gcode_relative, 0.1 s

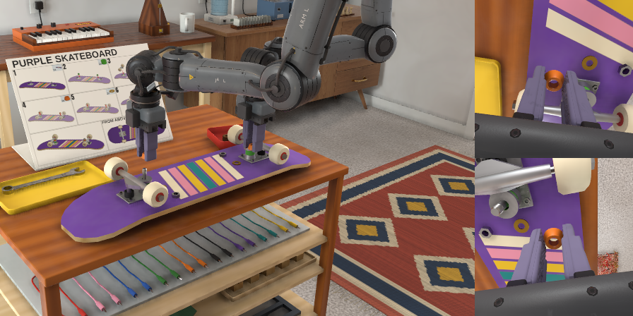R 245 -3 852, 0 0 -100, -87 49 0, 23. L 460 159 852, 0 0 -100, -87 49 0, 23. Base. Camera -144 1296 1411, 29 -87 -40, -94 -33 4

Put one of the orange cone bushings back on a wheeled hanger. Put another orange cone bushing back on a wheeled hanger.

T1 G91 G1 X4.8 Y-11.8 Z11.6 A0.0 B0.0 C0.0 S0.0
T2 G91 G1 X-4.9 Y12.1 Z11.5 A0.0 B0.0 C0.0 S0.0
